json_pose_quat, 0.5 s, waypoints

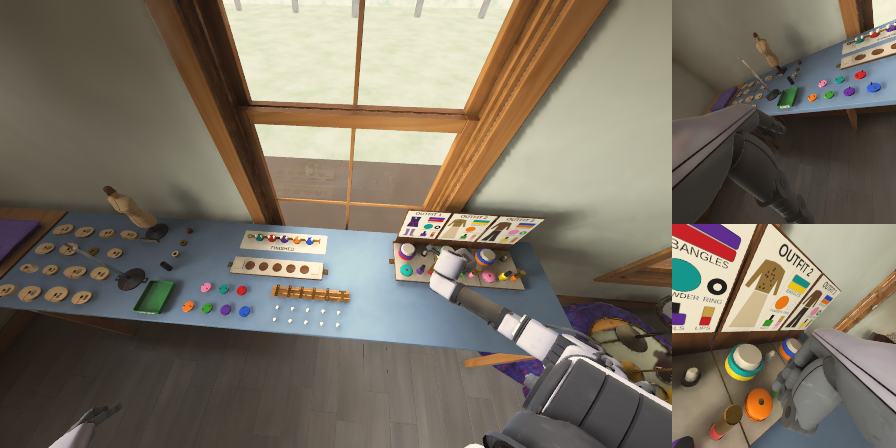R 262 -636 113, 1 -16 -99, -11 -98 16, 0, tips 21 44 80, 20 46 124, 5 44 74, -11 40 66, -27 37 59. L 430 400 239, 0 0 -100, -100 0 0, 96, tips 15 12 123, 26 -105 124, 5 -106 125, -16 -106 122, -40 -102 103. Base. Camera 219 -43 908, 47 -35 -81, -59 -81 0
{"right": {"position": [0.262, -0.636, 0.113], "rotation": [0.079, 0.995, -0.057, 0.009], "gripper": 0.000, "thumb": [0.021, 0.044, 0.080], "index": [0.020, 0.046, 0.124], "middle": [0.005, 0.044, 0.074], "ring": [-0.011, 0.040, 0.066], "little": [-0.027, 0.037, 0.059]}, "left": {"position": [0.430, 0.400, 0.239], "rotation": [0.000, -0.707, 0.707, 0.000], "gripper": 0.096, "thumb": [0.015, 0.012, 0.123], "index": [0.026, -0.105, 0.124], "middle": [0.005, -0.106, 0.125], "ring": [-0.016, -0.106, 0.122], "little": [-0.040, -0.102, 0.103]}, "base": [0.000, 0.000, 0.000]}

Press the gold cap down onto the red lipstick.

{"right": {"position": [0.295, -0.600, 0.104], "rotation": [0.078, 0.997, -0.008, 0.012], "index": [0.021, 0.048, 0.125], "middle": [0.005, 0.043, 0.075]}}
